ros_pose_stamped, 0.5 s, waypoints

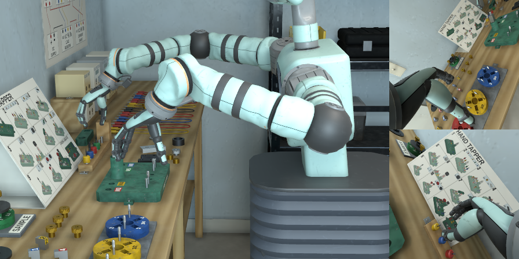R 642 -141 148, -1 0 -100, 94 34 -1, 34, tips 13 16 105, 20 63 105, 5 62 105. L 402 449 224, 0 0 -100, -94 34 0, 81, tips 13 10 103, 18 -89 104, 3 -90 105. Base. Camera 193 1699 617, 8 -96 -26, -100 -8 -1
right_pose: {position: {x: 0.6420, y: -0.1406, z: 0.1478}, orientation: {x: -0.576, y: -0.818, z: 0.002, w: 0.002}}
right_gripper: {position: 0.0337}
right_thumb: {thumb_x: 0.0125, thumb_y: 0.0161, thumb_z: 0.1049}
right_index: {index_x: 0.0197, index_y: 0.0626, index_z: 0.1055}
right_middle: {middle_x: 0.0054, middle_y: 0.0622, middle_z: 0.1053}
left_pose: {position: {x: 0.4024, y: 0.4491, z: 0.2244}, orientation: {x: -0.574, y: 0.819, z: -0.001, w: 0.001}}
left_gripper: {position: 0.0806}
left_thumb: {thumb_x: 0.0127, thumb_y: 0.0103, thumb_z: 0.1033}
left_index: {index_x: 0.0178, index_y: -0.0890, index_z: 0.1043}
left_middle: {middle_x: 0.0035, middle_y: -0.0895, middle_z: 0.1053}
base: {forward: 0.0000, left: 0.0000, turn_left: 0.000}

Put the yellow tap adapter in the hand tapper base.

right_pose: {position: {x: 0.6704, y: -0.1424, z: 0.0916}, orientation: {x: -0.572, y: -0.820, z: -0.001, w: 0.000}}
right_gripper: {position: 0.0332}
right_thumb: {thumb_x: 0.0124, thumb_y: 0.0162, thumb_z: 0.1049}
right_index: {index_x: 0.0197, index_y: 0.0621, index_z: 0.1055}
right_middle: {middle_x: 0.0054, middle_y: 0.0623, middle_z: 0.1054}
left_pose: {position: {x: 0.4024, y: 0.4488, z: 0.2245}, orientation: {x: -0.574, y: 0.819, z: -0.001, w: 0.001}}
base: {forward: -0.0001, left: 0.0003, turn_left: 0.000}
